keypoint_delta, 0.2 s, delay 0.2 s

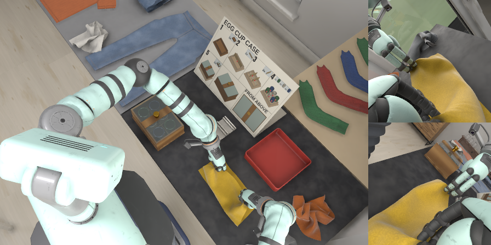R 215 1147 233, -2 100 3, -59 -4 80, 0, tips 13 36 102, 18 46 104, 3 45 104. L 116 1147 366, 2 100 -3, -62 4 78, 0, tips 12 -37 102, 16 -48 105, 3 -46 104. Base. Camera 1228, 0 90 43, 100 0 0

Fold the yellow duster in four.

R512520510502500500502500500t501511495i499492497m500499500 L512521510501499501501499501t503489495i500512495m500503499
